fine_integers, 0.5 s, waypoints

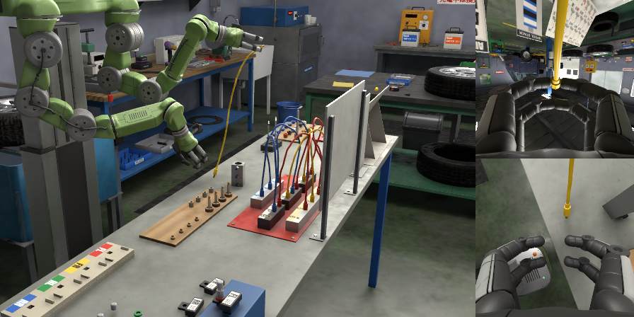R 389 189 61, 14 40 -91, 94 -33 0, 27, tips 18 -21 131, 18 22 131, -18 22 130, -18 -22 130. L 553 420 496, 72 65 -26, -67 74 0, 9, tips 18 13 130, 18 -12 130, -18 -5 129, -18 6 129. Base. Camera 1338 -1328 720, -43 84 -34, 89 45 1
38946,18859,6051,-23246,-16417,-5173,2734,1829,-2142,13099,1842,2192,13063,-1842,2153,13046,-1842,-2183,13018,55266,42000,49597,-6695,17395,5128,940,1776,1348,13003,1842,-1192,13022,-1842,-495,12900,-1842,552,12864,0,0,0

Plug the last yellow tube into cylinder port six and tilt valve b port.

43387,21722,1521,-22766,-18963,-2913,2746,1830,-2134,13098,1842,2109,13076,-1842,2143,13053,-1842,-2233,13025,55283,42043,49579,-6695,17399,5123,0,1815,515,12502,1942,208,12162,-1842,607,12199,-1842,-554,12206,16,-6,-1
